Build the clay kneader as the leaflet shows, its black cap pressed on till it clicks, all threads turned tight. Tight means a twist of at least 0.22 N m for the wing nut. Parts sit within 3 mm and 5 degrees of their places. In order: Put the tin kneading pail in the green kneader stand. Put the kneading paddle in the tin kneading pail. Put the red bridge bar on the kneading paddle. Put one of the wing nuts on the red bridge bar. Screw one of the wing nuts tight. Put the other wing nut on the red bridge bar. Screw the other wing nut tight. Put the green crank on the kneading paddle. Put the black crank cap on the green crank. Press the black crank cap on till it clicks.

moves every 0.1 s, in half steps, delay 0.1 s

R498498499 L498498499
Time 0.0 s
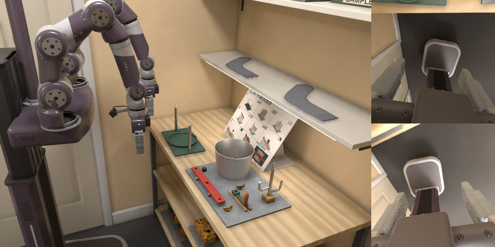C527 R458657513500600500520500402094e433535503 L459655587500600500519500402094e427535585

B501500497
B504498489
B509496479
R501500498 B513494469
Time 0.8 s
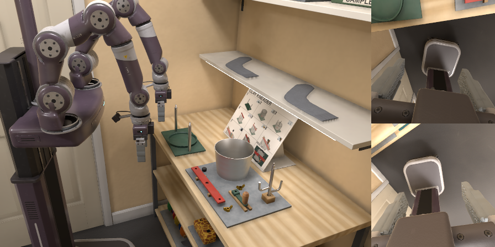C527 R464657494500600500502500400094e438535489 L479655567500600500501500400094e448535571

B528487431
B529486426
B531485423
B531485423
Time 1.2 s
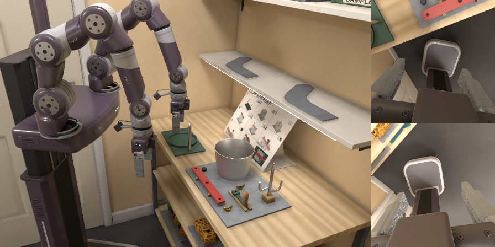C527 R467657470500600500479500402094e441535471 L498655538500600500478500402094e468535549

B532484422
B531485424
B529486429
B527487433
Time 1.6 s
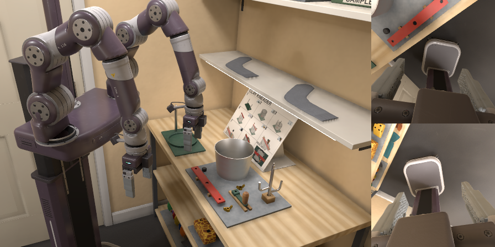C527 R465657445500600500457500410094e439535452 L511655503500600500456500410094e484535521

B525488438
B522490445
B519491453
B515493462
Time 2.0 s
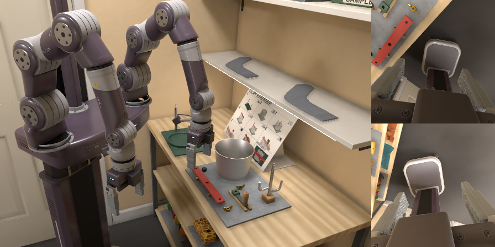C527 R459657427500600500442500419094e435535439 L514655477500600500441500419094e491535499

B512495472
B507497482
hold
hold
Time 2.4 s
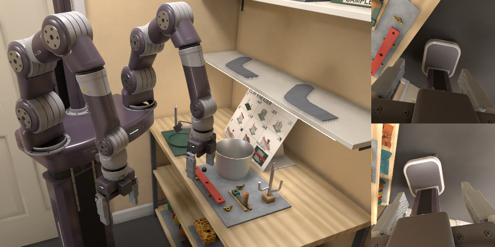C527 R456657421500600500437500422094e433535434 L514655467500600500436500423094e492535491

hold
hold
hold
hold
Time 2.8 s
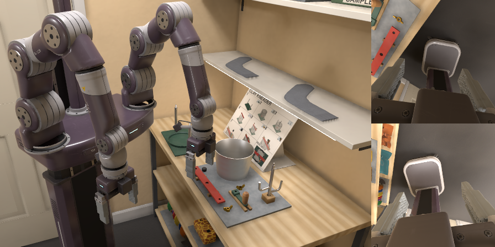C527 R456657422500600500437500422094e433535434 L514655468500600500436500423094e492535491

hold
hold
hold
L501500514500496500460
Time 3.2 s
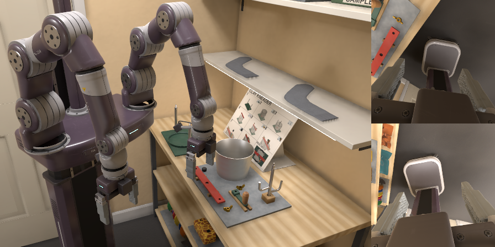C527 R456657422500600500437500422094e433535434 L514655468500600500436500423094e492535491

L507504529498492499460
L513508551497484498460
L519512573497476498480
L522514591497472498500
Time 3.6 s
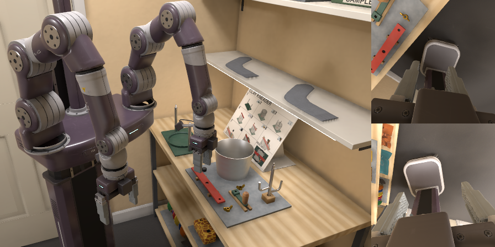C527 R456657421500600500437500422094e433535434 L517657478501600498446499416036e496535497

L525516599497468498500
L525516602497468498500
L526516600497468498500
L526518600497468498500
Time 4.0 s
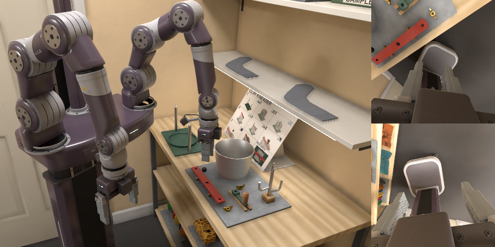C527 R456657422500600500437500422094e433535434 L524660500502600494468495405036e502537511

L523518602497468498500
L524518603497468498500
L525518602497468498500
L525518602496466500500
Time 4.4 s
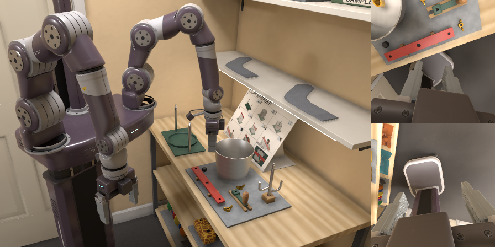C527 R456657422500600500437500422094e433535434 L530665522504599491492491401036e504541528

L525518602496466500500
L525518602496468500500
L525516602496468500500
L525516602496468500500
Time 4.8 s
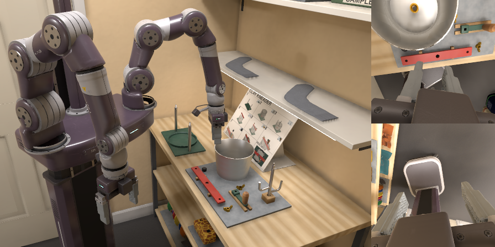C527 R456657422500600500437500422094e433535434 L536669544507599487517486402036e507547544

L524516601495468502500
L524514596496470503500
L523514589497472501500
L519512573497476501500
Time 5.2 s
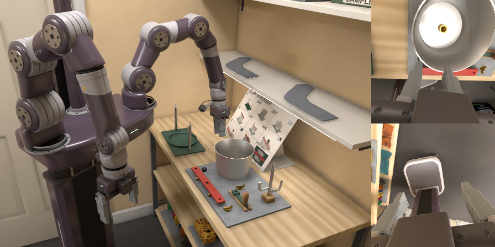C527 R456657422500600500437500422094e433535434 L542673565508598484539482410036e509554558

L512508555497480501500
L509504537498486499500
L504502521500494500500
L501500510500498500500
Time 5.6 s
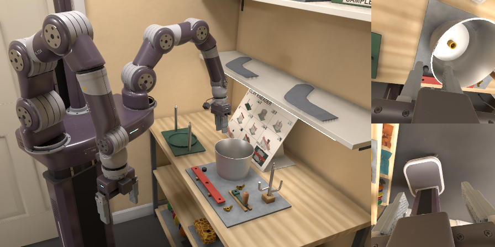C527 R456657422500600500437500422094e433535434 L545674574509598483548481415036e510558564

hold
hold
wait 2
L498496499
L497494498
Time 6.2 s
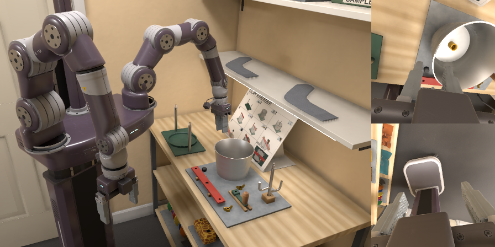C527 R456657422500600500437500422094e433535434 L545674575510598483549480415036e509558564

hold
hold
hold
L499508497
L500518496
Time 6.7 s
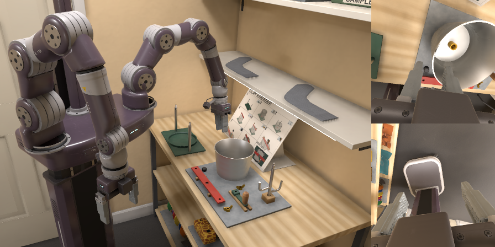C527 R456657422500600500437500422094e433535434 L545674575510598483549481415036e510558564

L502530492
L503544490
L503550490
L504548489502500501500
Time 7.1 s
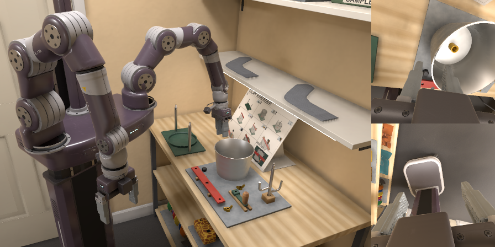C527 R456657422500600500437500422094e433535434 L546683573509598483548481415036e513566565

L505542491
L502536492
L499526493
L500514496
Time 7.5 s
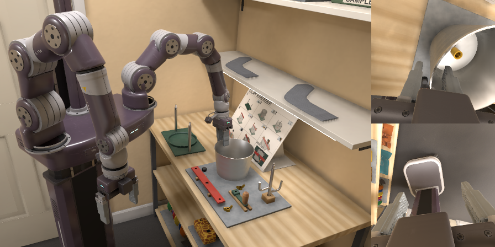C527 R456657422500600500437500422094e433535434 L547692571509598484549482415036e516573565

hold
hold
L497498501
hold
hold
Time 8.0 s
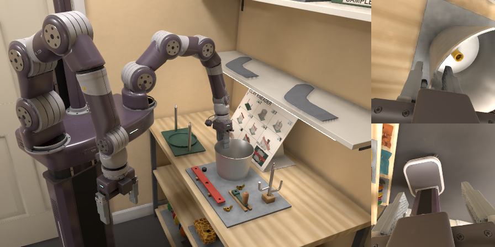C527 R456657422500600500437500422094e433535434 L547694571509598484549481415036e516574565

hold
L498498499500500500464
hold
hold
hold
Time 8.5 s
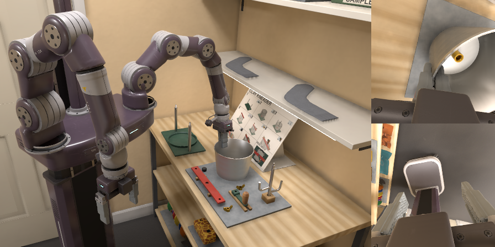C527 R456657422500600500437500422094e433535434 L547694571509598484549482415008e516574565

hold
hold
L497490501
L497478501
L488460509498498499500
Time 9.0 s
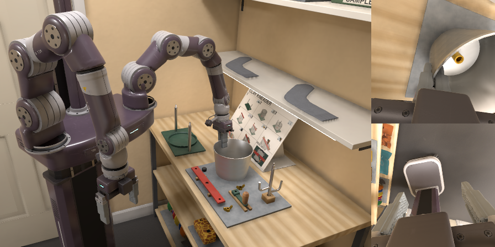C527 R456657422500600500437500422094e433535434 L547693571508598485549482414008e516572564

L472442521498494499500
L461428533498490499500
L453420542498488499500
L448418547498488499500
